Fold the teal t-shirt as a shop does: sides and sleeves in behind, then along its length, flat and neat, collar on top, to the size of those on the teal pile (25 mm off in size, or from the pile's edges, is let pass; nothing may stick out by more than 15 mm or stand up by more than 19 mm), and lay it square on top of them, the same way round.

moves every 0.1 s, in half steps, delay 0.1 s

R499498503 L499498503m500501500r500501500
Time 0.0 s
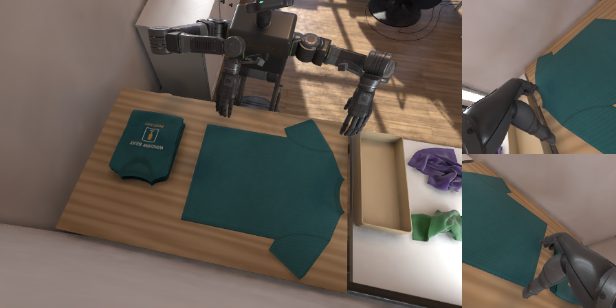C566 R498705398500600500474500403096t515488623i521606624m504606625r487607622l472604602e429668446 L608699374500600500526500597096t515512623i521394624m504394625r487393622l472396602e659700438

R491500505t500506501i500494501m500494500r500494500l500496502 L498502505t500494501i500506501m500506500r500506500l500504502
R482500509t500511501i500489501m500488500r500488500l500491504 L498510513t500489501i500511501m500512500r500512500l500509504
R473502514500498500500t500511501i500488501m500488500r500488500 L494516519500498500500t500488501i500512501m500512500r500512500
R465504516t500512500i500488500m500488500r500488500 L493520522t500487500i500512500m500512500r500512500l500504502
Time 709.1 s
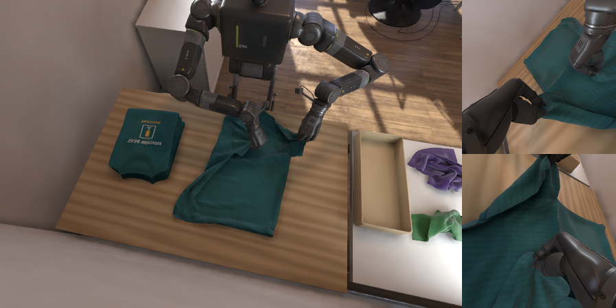C566 R528761382484597517567524430000t516541625i521554626m502548626r487547622l473549609e444702414 L574734375500600500546500589000t516462625i522448626m508451627r488453622l472451609e650698439

R502502499t500498498i500506499m501513500r499517501l498518501
R501502497t498479500i500517500m500523500r498525500l499522501
R503502496t499475500i500520499m501521500r500521500l501520499
R504500498i500517499m501515499r501511499
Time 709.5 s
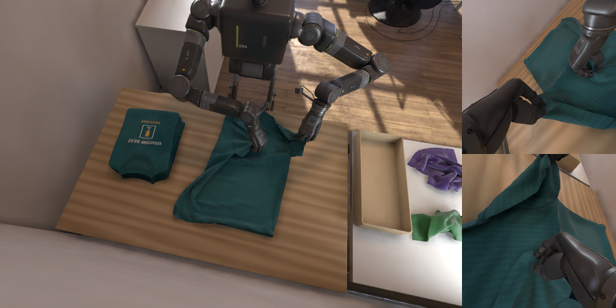C566 R528762381484597517567524430027t515526625i521568626m503568626r486570622l471571610e445702414 L574734375500600500546500589000t516462625i522448626m508451627r488453622l472451609e650698439

R504500498t500492500i500507500m501506500r502505499l501506499
R503498496t500499500i500501500
R503498496499500498500
R503498496
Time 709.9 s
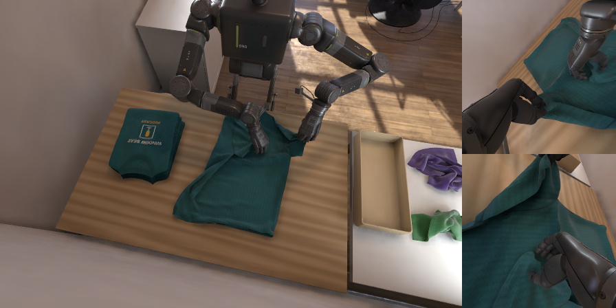C566 R529762380484597517567524430041t515519624i521574625m504574625r488575621l472576609e445702414 L574734375500600500546500589000t516462625i522448626m508451627r488453622l472451609e650698439

R501498497496500497500
R503498496
hold
R502498499499500498500
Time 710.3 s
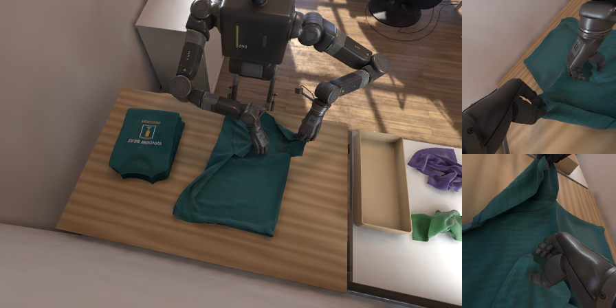C566 R530762379485598516568522430040t515519624i521574625m504574626r488575621l472577609e446703414 L574734375500600500546500589000t516462625i522448626m508451627r488453622l472451609e650698439

hold
hold
hold
R498486501497502499500
R496472502496502497500 L498496501
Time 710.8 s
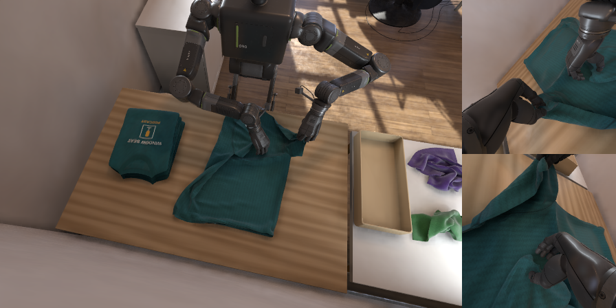C566 R530762379486598515568521430040t515519624i521574625m504574626r488575621l472577609e446703414 L574734375500600500546500589000t516462625i522448626m508451627r488453622l472451609e650698439

R496466502495502496500
R495468503495502496500 L496496502
R494466501495502496500 L496496502
R491466500495502496500 L494496501500502500500
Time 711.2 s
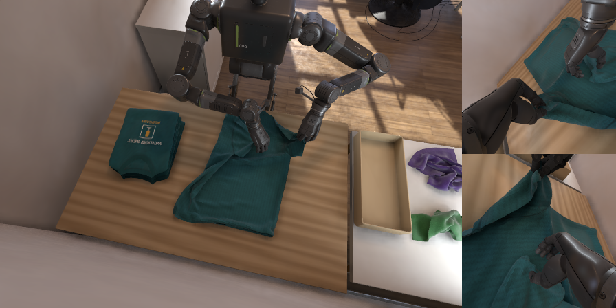C566 R530756379488599512567517428040t515519624i521574625m504574626r488575621l472577609e443701414 L574734375500600500546500589000t516462625i522448626m508451627r488453622l472451609e650698439

R488464502496504497500 L494494501500504500500
R479464502498508496500 L492490502500506500500
R462462504498512496500 L487486505500508500500
R442460506496512497500 L479482507500510500500
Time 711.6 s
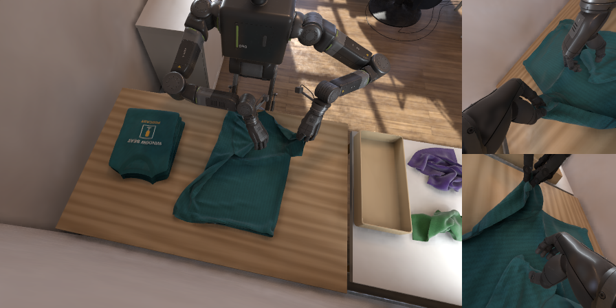C566 R527748379492599510564513424040t515519624i521574625m504574626r488575621l472577609e437697415 L573733375500600500549500587000t516462625i522448626m508451627r488453622l472451609e650699438

R422458507496514497500 L472478508500510500500
R412460508497514499500 L471476509500508500500
R407462508497512499500 L468474508500508500500
R404462508498512496500 L468476508500510500500
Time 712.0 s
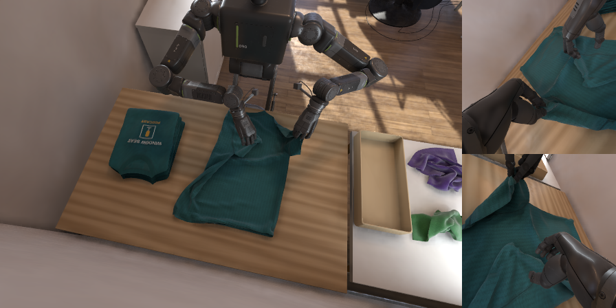C566 R513741380494600508557510419040t515519624i521574625m504574626r488575621l472577609e425693420 L568729376500600500554500584000t516462625i522448626m508451627r488453622l472451609e647701434

R407464508498514496500 L468478508500510500500
R409468507497514499500 L469480510500510500500
R415472506498514501500 L468482508500510500500
R420474504500512500500 L468484508500512500500
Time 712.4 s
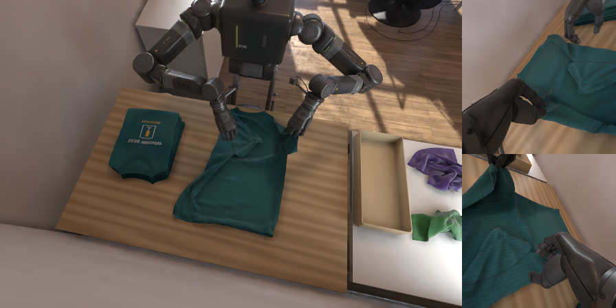C566 R493733382497600506549507413040t515519624i521574625m504574626r488575621l472577609e409688431 L562724378500600500560500580000t516462625i522448626m508450627r488453622l472451609e643704428

R424474502500512500500 L468486508500512500500
R424476502500514500500 L468488508500510500500
R424478502500514500500 L466488509500510500500
R422478503500512500500 L464488508500512500500
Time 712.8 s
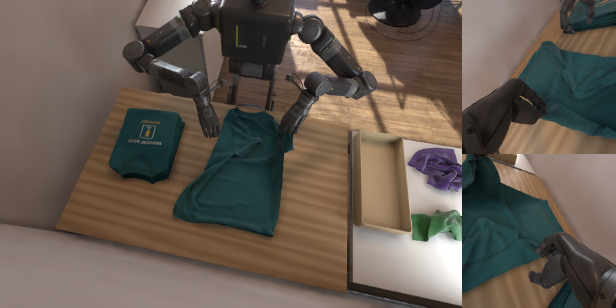C566 R476728382497600506540507409040t515519624i521574625m504574626r488575621l472577609e400684442 L555722379500600500566500575000t516462625i521448626m508450627r488453622l472451609e638707422

R424480502500512500500 L464488508500512500500
R423482500500514500500 L464490508500512500500
R423484500501514502500 L464492508500512500500
R428488502501512502500 L465492507500510500500
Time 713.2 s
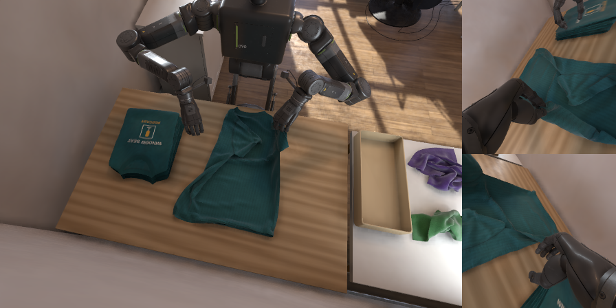C566 R459724382498600506531506405040t515519624i521574625m504574626r488575621l472577609e393681454 L547720381500600500573500569000t516462625i521448626m508450627r488453622l472451609e631710416

R457492500 L480494504
R487496500500502500500 L492496502500502500500
hold
hold
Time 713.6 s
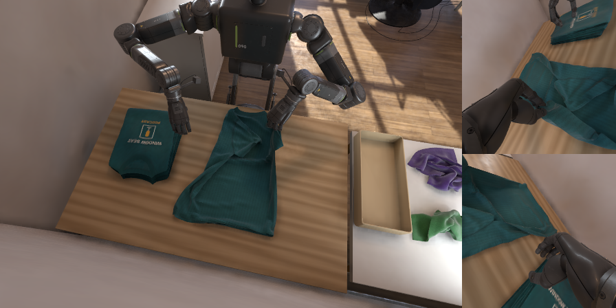C566 R449723382498600507525507404040t515519624i521574625m504574626r488575621l472577609e390679460 L542719382500600500576500565000t516462625i521448626m508450627r488453622l473451609e626711412

hold
hold
L501498502
R503500501 L503500501
hold
